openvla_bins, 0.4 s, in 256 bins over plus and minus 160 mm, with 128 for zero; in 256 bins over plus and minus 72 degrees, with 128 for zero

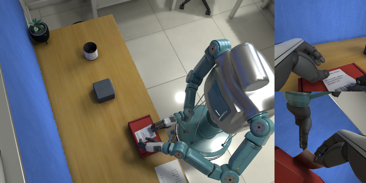R 98 219 1536, -84 47 28, -42 -24 -88, 0, tips 15 43 124, 21 54 125, 4 55 125. L 39 273 1496, -45 -20 87, 88 -24 41, 23, tips 15 -28 124, 21 -65 125, 4 -67 125. Base. Camera 1600, 6 -42 -90

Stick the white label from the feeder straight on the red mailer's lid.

131 133 144 128 128 128 0 127 127 129 128 127 128 129 127 128 124 131 157 128 128 128 59 128 131 128 128 126 128 128 129 128 128 128 128
